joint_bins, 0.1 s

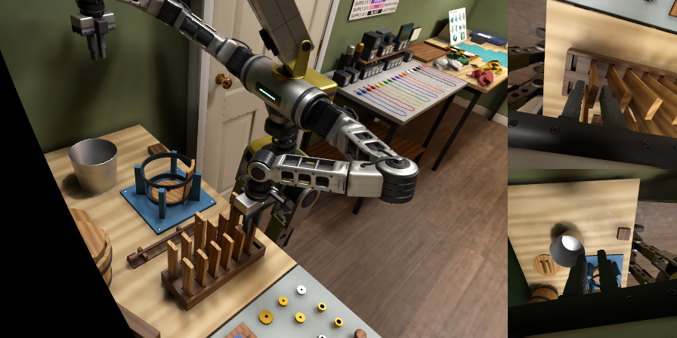R joints 128 49 -107 66 -73 111 -91, 482 -381 392, 0 0 -100, -96 -28 0, 16. L joints 116 66 -123 127 -86 78 -26, 342 259 151, 0 0 -100, 99 10 0, 25. Torso joints 467. Base. Camera 815 708 864, -55 -56 -62, -78 61 14

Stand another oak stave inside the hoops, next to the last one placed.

128 128 128 128 128 128 128 38 128 128 128 128 128 128 128 0 128 128 128 128
